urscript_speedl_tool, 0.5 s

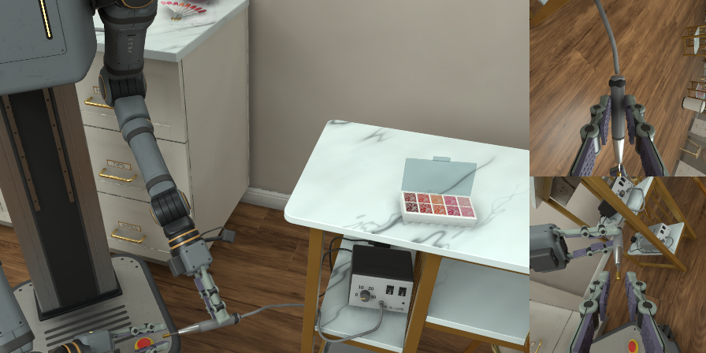R -192 792 637, 75 32 58, 19 74 -65, 20. L -82 797 700, 44 70 -56, 37 -71 -60, 18. Camera 881, 1 56 83, 100 -1 0

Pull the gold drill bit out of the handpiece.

speedl(in_tool([0.000, 0.000, 0.002, 0.00, -0.01, -0.01]), a=5) # right
rq_move(255) # right
speedl(in_tool([0.000, 0.000, 0.000, 0.00, 0.00, 0.00]), a=5) # left
rq_move(255) # left
